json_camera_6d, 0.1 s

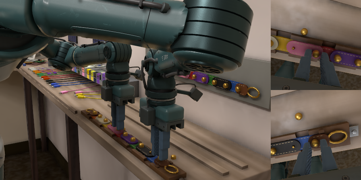R 56 143 749, 0 97 26, 50 22 -84, 18. L -50 97 932, -1 97 25, 50 22 -84, 18. Base. Camera 359, 0 -97 -25
{"right": {"position": [0.056, 0.143, 0.749], "rotation": [0.865, -0.129, 0.486, 0.503, 0.222, -0.836], "gripper": 0.018}, "left": {"position": [-0.050, 0.097, 0.932], "rotation": [0.866, -0.119, 0.485, 0.500, 0.225, -0.836], "gripper": 0.018}, "base": [0.000, 0.000, 0.000]}

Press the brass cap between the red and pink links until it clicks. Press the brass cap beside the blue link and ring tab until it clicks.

{"right": {"position": [0.060, 0.140, 0.743], "rotation": [0.865, -0.129, 0.485, 0.502, 0.222, -0.836], "gripper": 0.018}, "left": {"position": [-0.053, 0.091, 0.938], "rotation": [0.866, -0.119, 0.486, 0.500, 0.225, -0.836], "gripper": 0.018}, "base": [0.000, 0.000, 0.000]}
